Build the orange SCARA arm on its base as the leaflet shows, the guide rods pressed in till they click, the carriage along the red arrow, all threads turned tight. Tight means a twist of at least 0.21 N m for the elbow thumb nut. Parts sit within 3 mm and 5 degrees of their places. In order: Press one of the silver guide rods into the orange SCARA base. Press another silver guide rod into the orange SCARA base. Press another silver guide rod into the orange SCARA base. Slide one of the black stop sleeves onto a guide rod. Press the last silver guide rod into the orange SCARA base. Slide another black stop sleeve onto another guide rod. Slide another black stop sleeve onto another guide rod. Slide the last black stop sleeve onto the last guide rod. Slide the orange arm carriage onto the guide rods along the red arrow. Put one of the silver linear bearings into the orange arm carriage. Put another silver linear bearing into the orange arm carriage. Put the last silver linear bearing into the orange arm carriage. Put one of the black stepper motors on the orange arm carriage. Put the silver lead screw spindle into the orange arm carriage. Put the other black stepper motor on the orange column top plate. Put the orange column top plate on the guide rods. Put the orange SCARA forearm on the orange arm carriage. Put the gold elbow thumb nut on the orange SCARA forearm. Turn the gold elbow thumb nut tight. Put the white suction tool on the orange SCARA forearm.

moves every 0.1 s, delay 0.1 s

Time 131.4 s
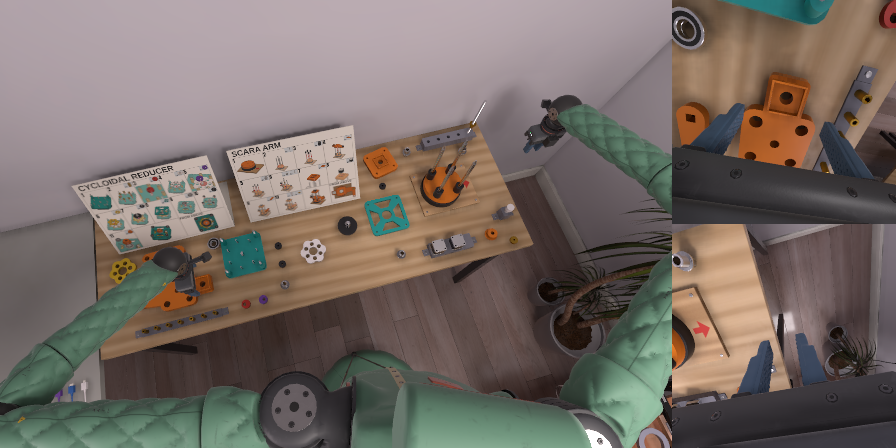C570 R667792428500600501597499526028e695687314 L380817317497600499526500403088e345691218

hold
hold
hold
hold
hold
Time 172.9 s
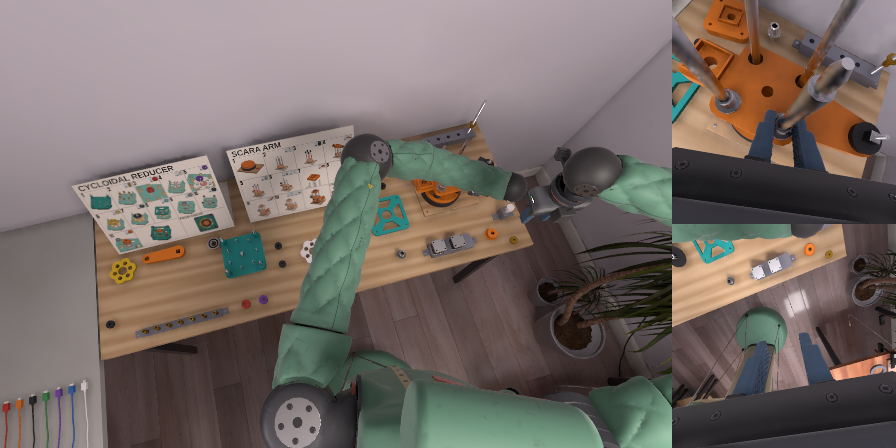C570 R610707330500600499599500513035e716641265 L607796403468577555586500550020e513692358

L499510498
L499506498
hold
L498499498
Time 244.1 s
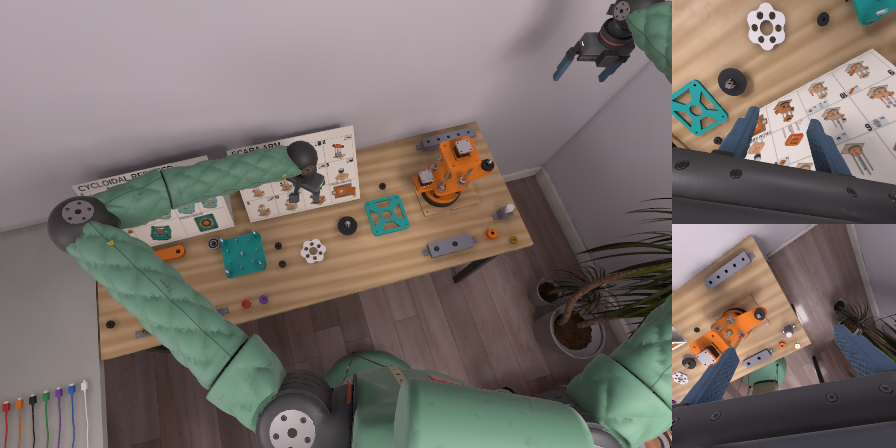C570 R659707431500600500600500497110e692649307 L469775376500600501415500552056e371676304

L446513485500511500500
L445514485500511500500
L447512486500511500500
L448513485500510500500
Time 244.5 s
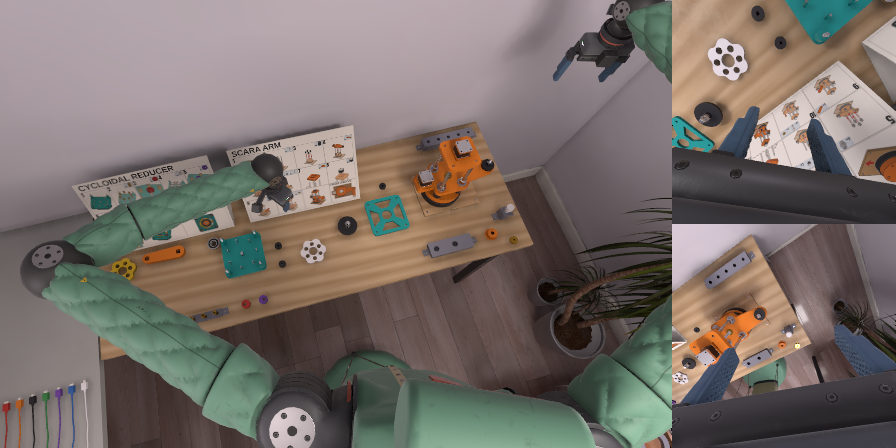C570 R659707431500600500600500497110e692649307 L446781370500600501424500565056e358686284

L449513485500510501500
L448513485500511501500
L448513486500511500500
L447514486500510500500
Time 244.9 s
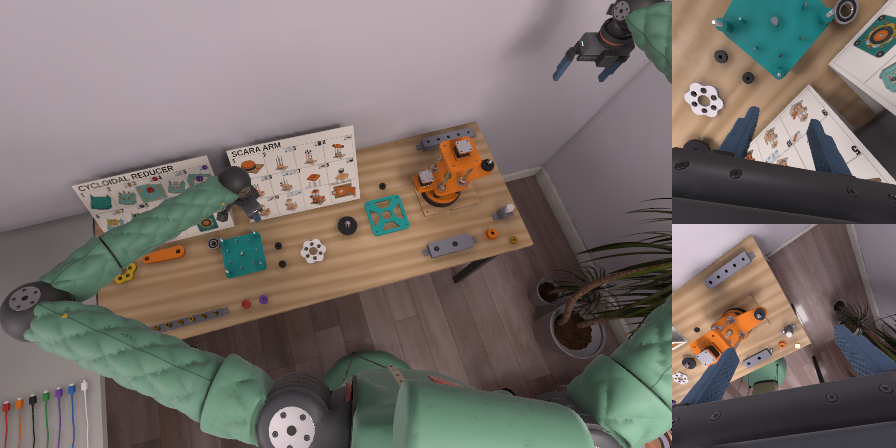C570 R659707431500600500600500497110e692649307 L424787364500600500436500577056e351692265

L447514485500510501500
L447513485500510501500
L449513486500509500500
L448514486500509500500
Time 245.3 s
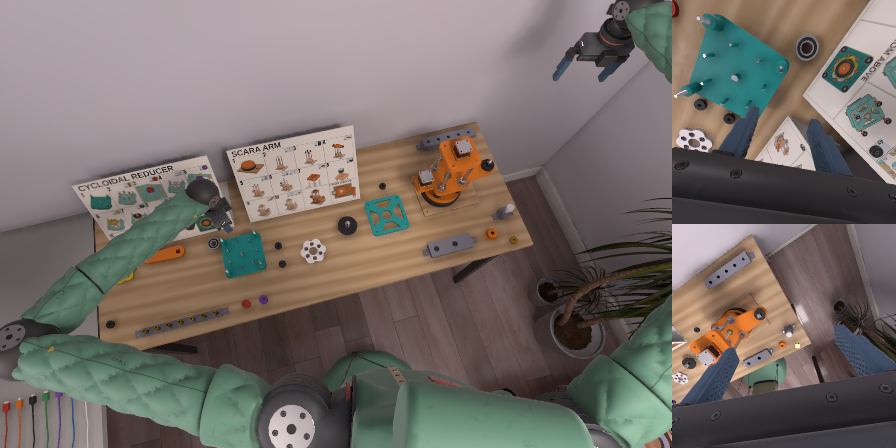C570 R659707431500600500600500497110e692649307 L402794359500600500448500585056e347696250

L448515485500509501500
L448515485500509501500
L448515485500509500500
L449516486500509500500e500504488
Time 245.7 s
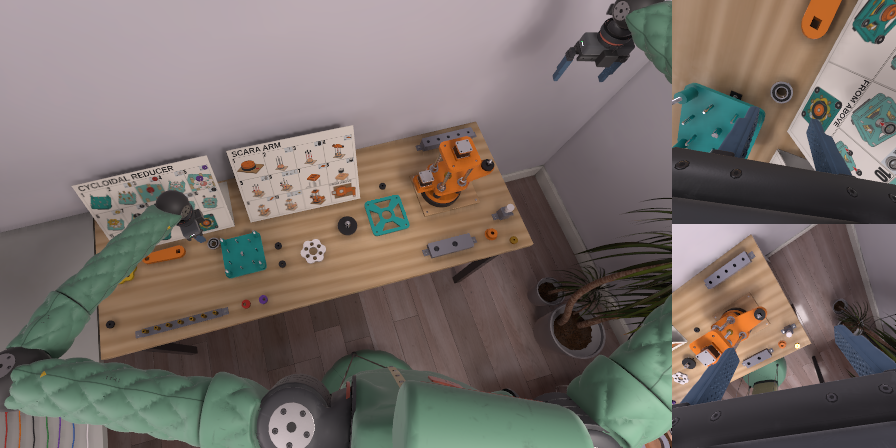C570 R659707431500600500600500497110e692649307 L379801353500600500459500591056e345698238

L449517486500508501500e500505492
L450518487500507501500e500504496
L453522486500507500500
L460528488500506500500
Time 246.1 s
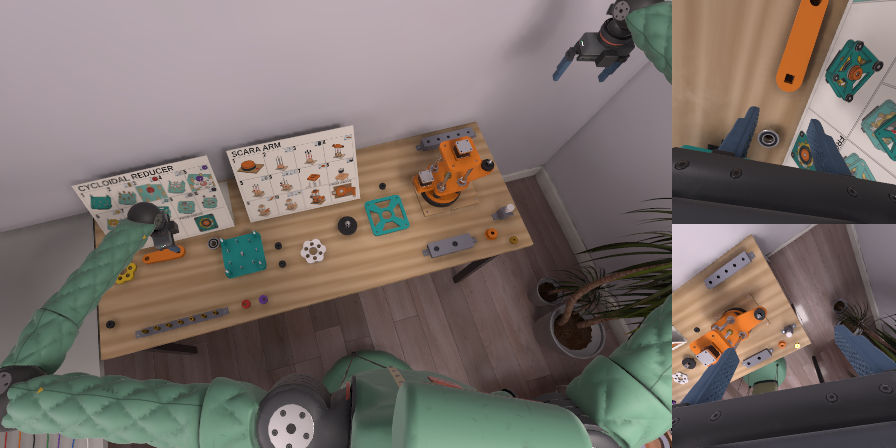C570 R659707431500600500600500497110e691649307 L358810347500600500470501595056e345700232

L471528491500504501500
L487523496501502501500
L497516498
L500506499
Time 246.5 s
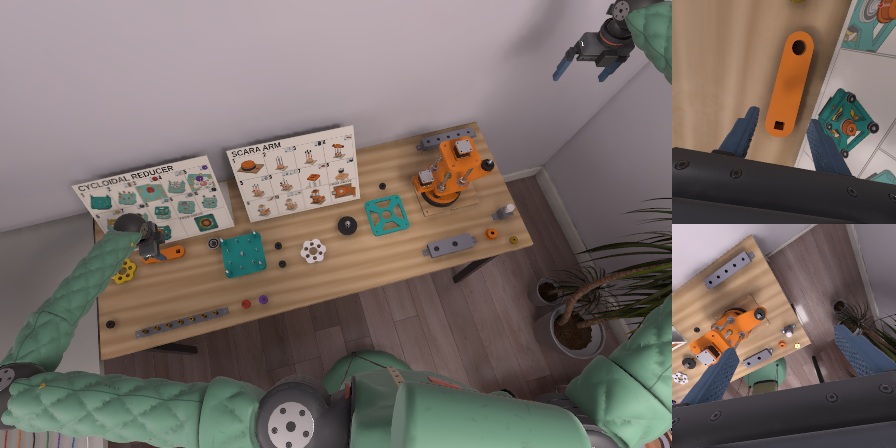C570 R659707431500600500600500497110e691650307 L347821345500600500475500597056e345700236

hold
hold
hold
hold
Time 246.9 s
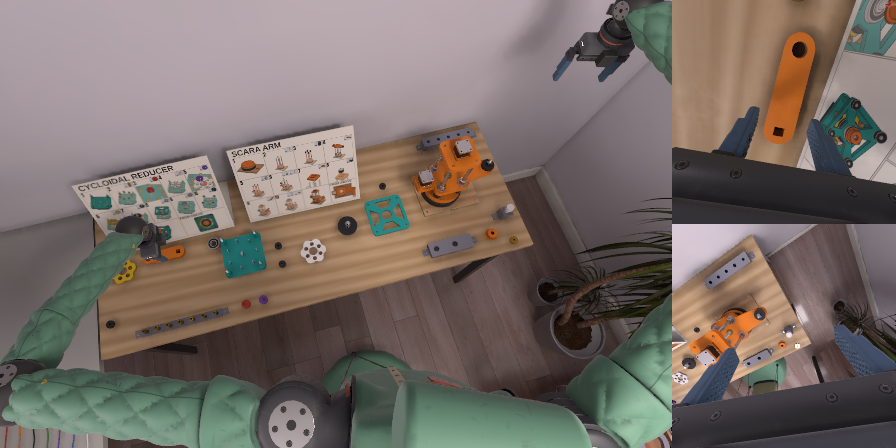C570 R659707431500600500600500497110e692649307 L347822344500600500475500597056e345700236

hold
L503497499
L504497499
hold
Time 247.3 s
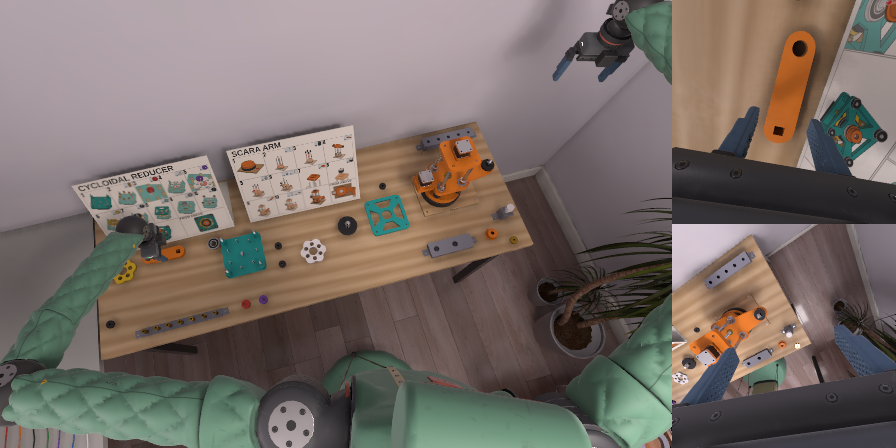C570 R659707431500600500600500497110e691649307 L348822345500600500475500597056e345700236

hold
hold
L500506499
L500515500499500500500
L500519500
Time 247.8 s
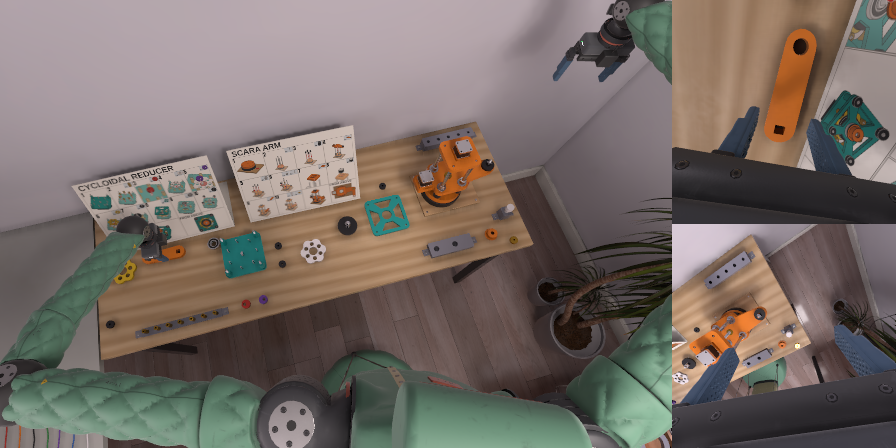C570 R659707431500600500600500497110e692649307 L348824345500600500475500597056e345700239

L500519499
L500515498
L501510499
L501504498
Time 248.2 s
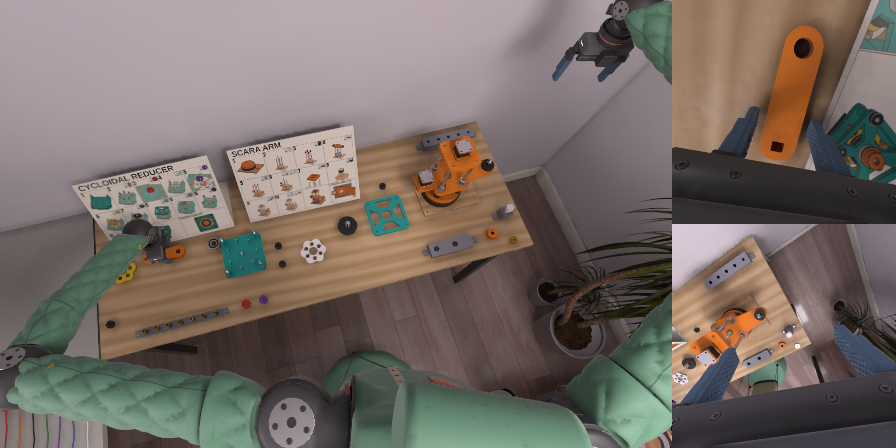C570 R659707431500600500600500497110e692649307 L348832345500600499475501597056e346700244

hold
L501498499
L501498500500500500460
L501498499500500500460
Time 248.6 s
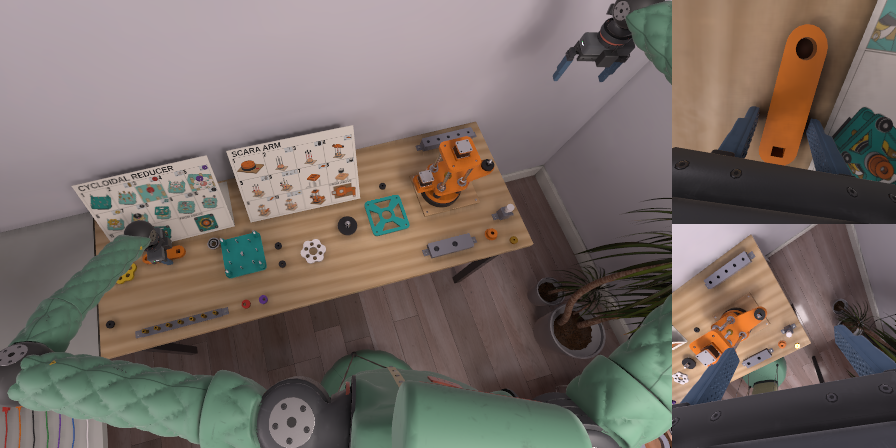C570 R659707431500600500600500497110e692649307 L348833345500600499475501597056e346700244

L501498499500500500460
L501498499500500500490
L501498499500500500490
L501498499500500500490
hold
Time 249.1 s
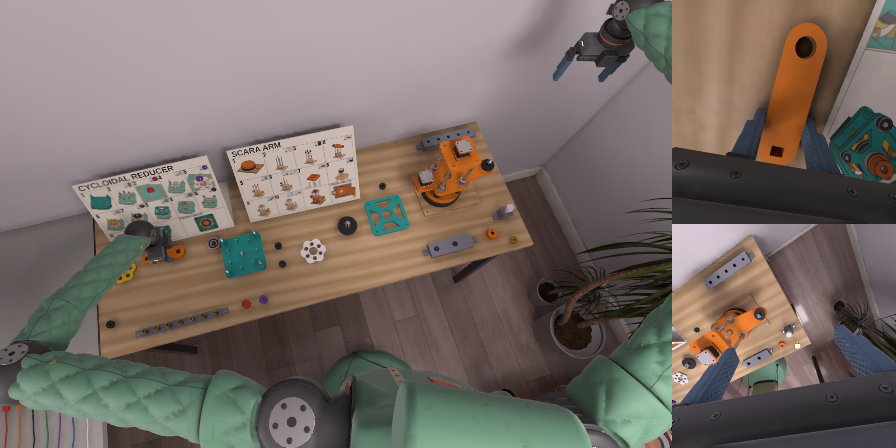C570 R659707431500600500600500497110e692649307 L348833345500600499475501597040e346700244

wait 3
L500488499
L500476499
L501461499
L505450498
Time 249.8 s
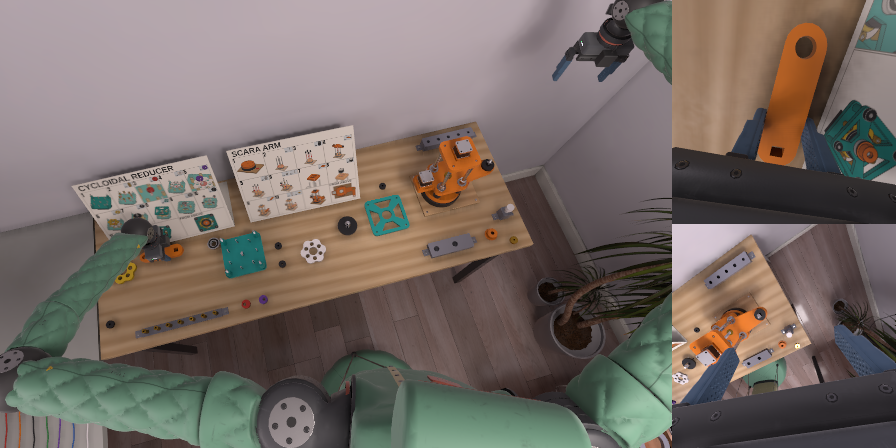C570 R659707431500600500600500497110e692649307 L348825345500600499475501597040e345699238

L519452502500498500500
L535460507500496500500
L547469511500494500500
L552475511500494500500
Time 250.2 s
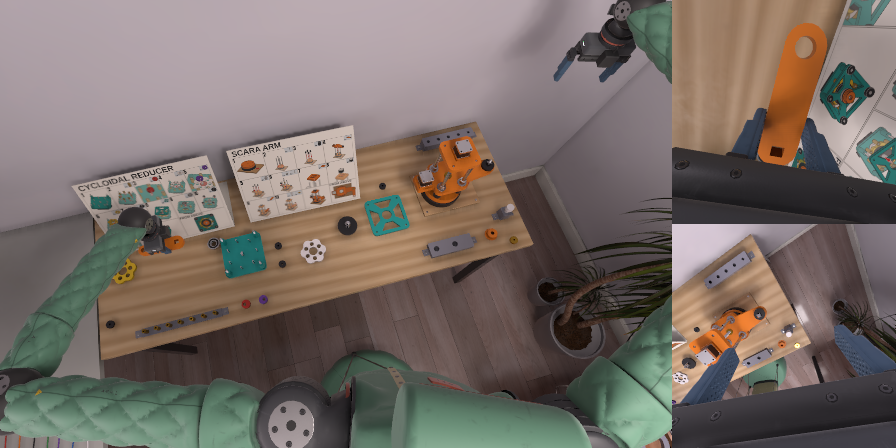C570 R659707431500600500600500497110e692650307 L360808348500600500470500595040e345699233

L554478511500493500500
L555479511500493500500
L554480510500492500500
L554479510500492500500
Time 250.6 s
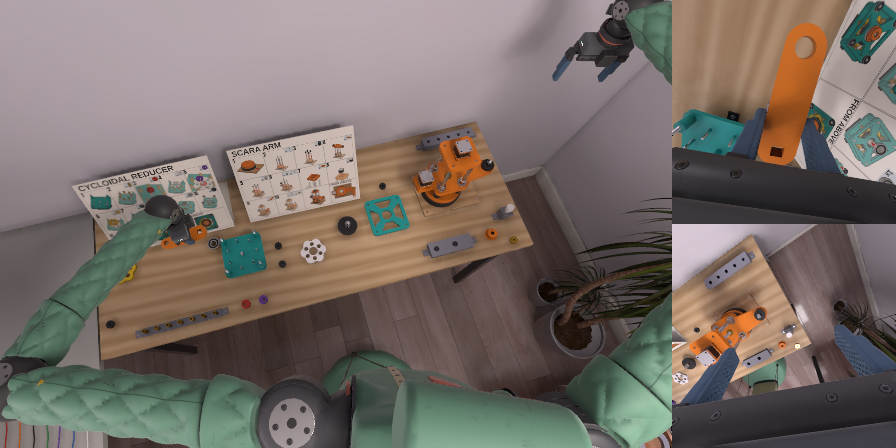C570 R659707431500600500600500497110e692649307 L382800353500600500460500592040e346698240

L555480510500492499500
L555481511500492499500
L554482511500492500500
L555482512500492500500
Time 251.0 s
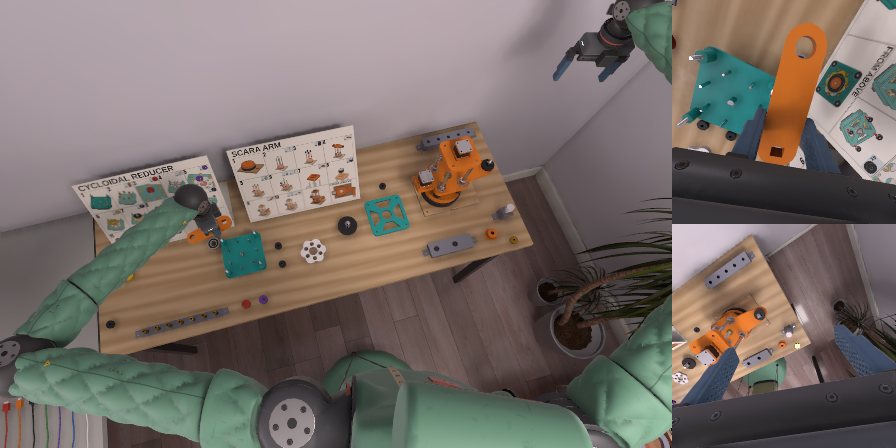C570 R659707431500600500600500497110e691649307 L405792358500600500450500586040e347697251

L555482511500492500500
L556482511500491499500e512494548
L555482511500491500500
L555481511500491500500
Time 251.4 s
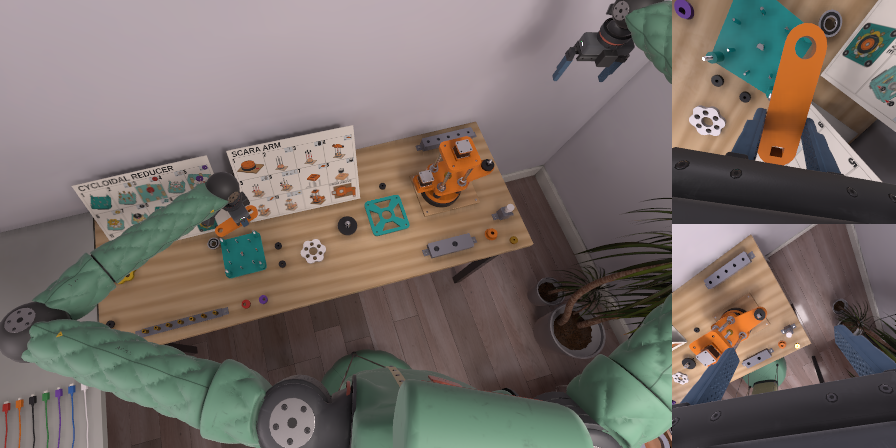C570 R659707431500600500600500497110e692649307 L428785363500600500439500579040e351695268

L555483510500491500500
Re492504509 L556483511500491499500e522493552
L556483511500491500500e525491554
L556482512500490500500e526492552
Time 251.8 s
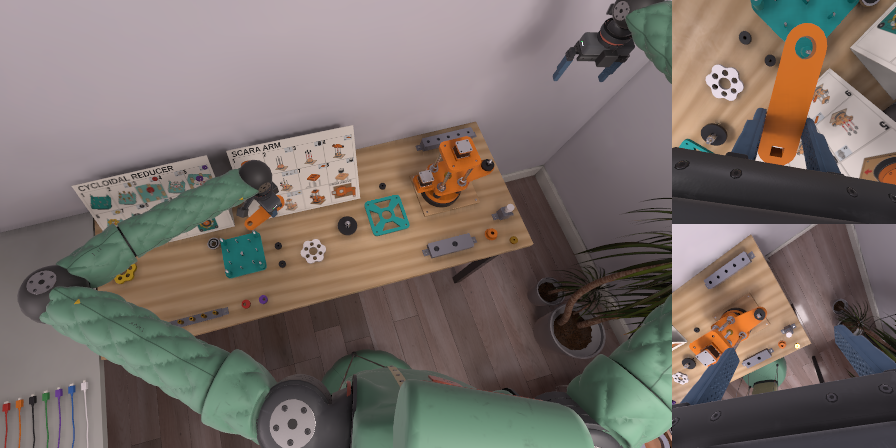C570 R659707431500600500600500497110e692649307 L451779368500600499429500570040e359692286

L555484511500490500500e530494552
L556484511500491500500e531493551
L556482511500491500500e535492551
L555483511501490500500
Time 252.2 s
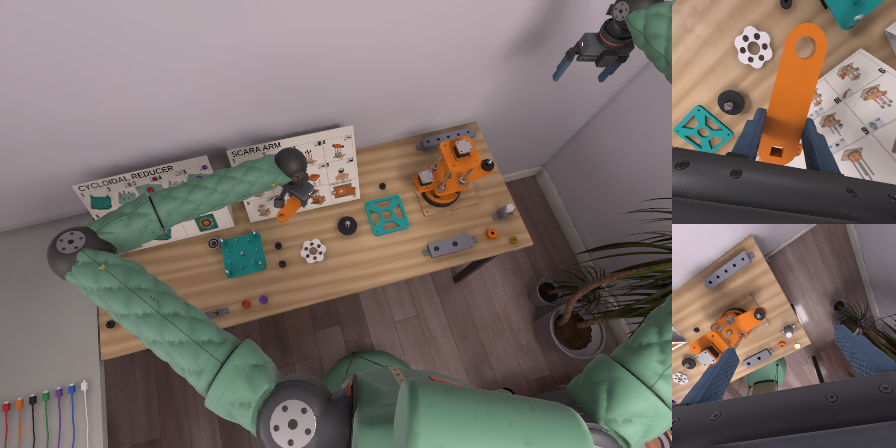C570 R659707431500600500600500497110e692648307 L474772374500600499420500560040e371688306

L554486510500490500500
L555484510500491499500
L555484511500491499500e543493544
L554485511501490500500e545492542
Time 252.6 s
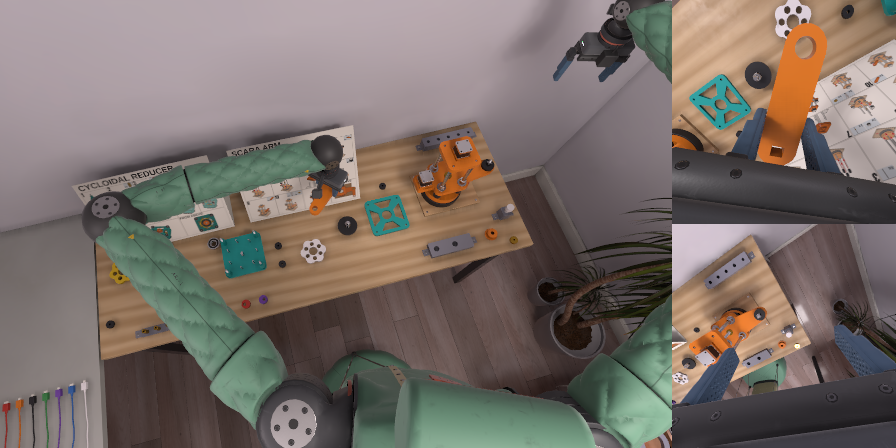C570 R659707431500600500600500497110e692649307 L497767379500600499412501548040e386686323

L555484511501490500500e546494540
L554485511500491500500e549495538
L555485511500491500500
L554487510500490500500
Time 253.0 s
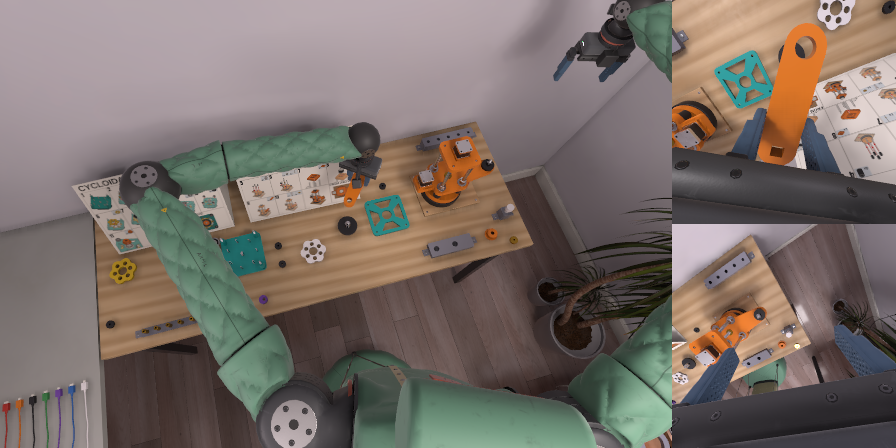C570 R660708431500600500600500497110e692649306 L523761385500600499406500533040e404682338

L555486511500490499500
L555486511501491499500
L554487511501491500500e556497527
L553488511500491500500e556496524
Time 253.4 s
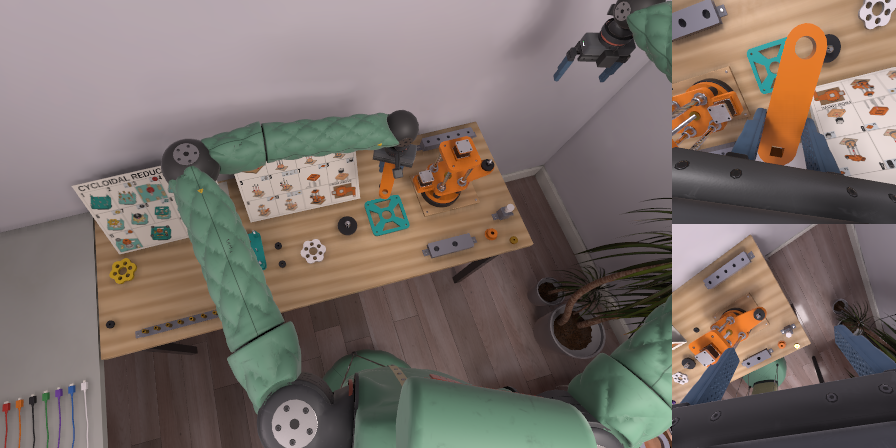C570 R660708431500600500600500497110e692649306 L544756389500600500402500521040e425680349

L554488511500491499500
L554488511501491499500
L555488511501491500500
L553490511501491500500
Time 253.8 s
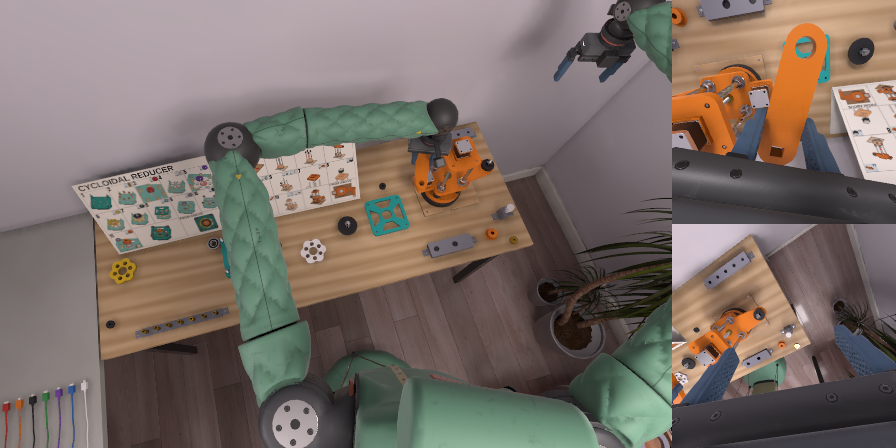C570 R660708431500600500600500497110e692648306 L567752395500600500400500508040e447678357

L555491511500491499500
L555492511500491499500e563504510
L555494511501491500500
L554496511501492500500
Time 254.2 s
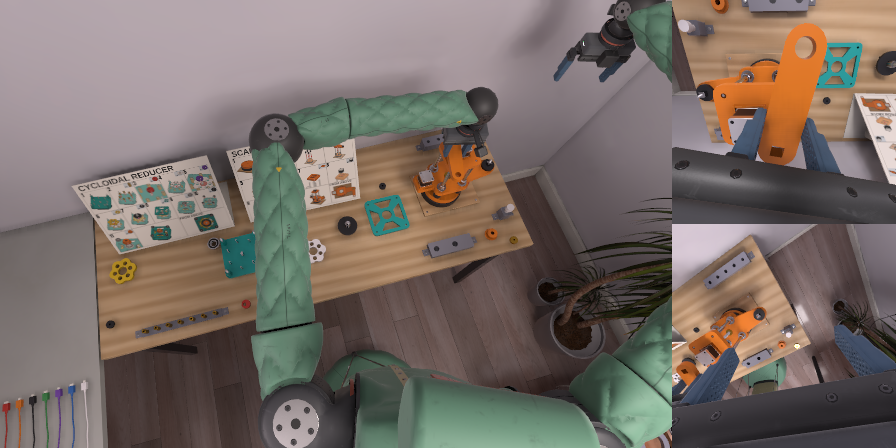C570 R660708431500600500600500497110e692648306 L594749400500600499400500493040e470677360

L554499511501492499500
L553502511501492499500
L552508511501492500500
L551514511501493500500
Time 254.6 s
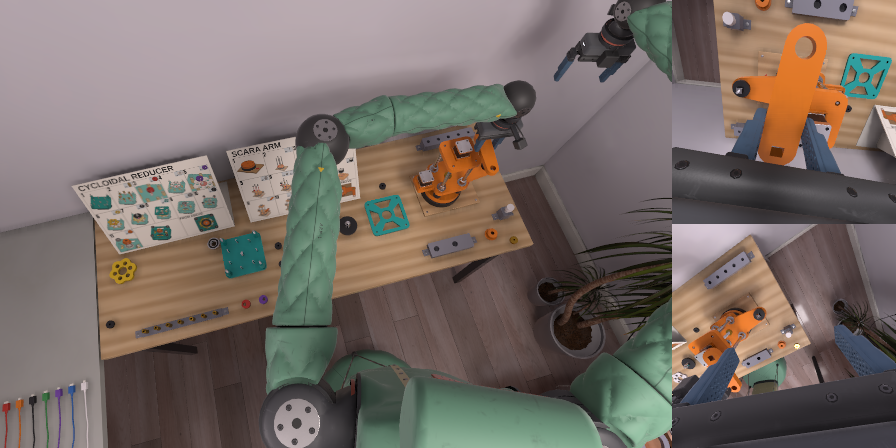C570 R660708431500600500600500497110e692648306 L614751405500600499401500483040e495680360

L544525510501494500500
L538535508501495499500
L527545506501497499500
L517551504501498499500
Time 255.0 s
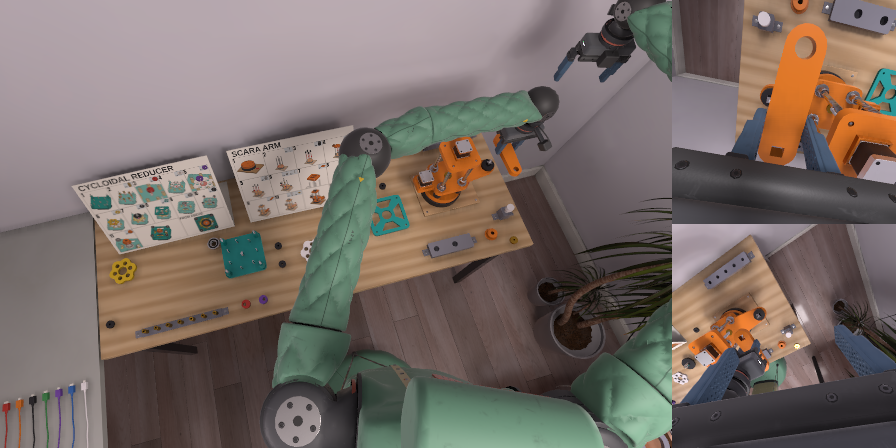C570 R660708431500600500600500497110e692648306 L632765409500600499403500476040e515690357

L507552502
L502549500
L499538499
L499524499
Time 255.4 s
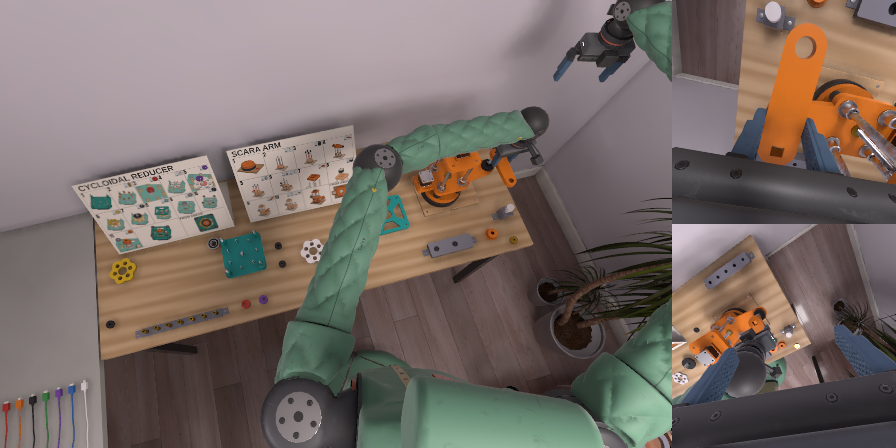C570 R659708431500600500600500497110e692648306 L634786410501600500403501475040e521702355

L499510499
L499503498
hold
hold
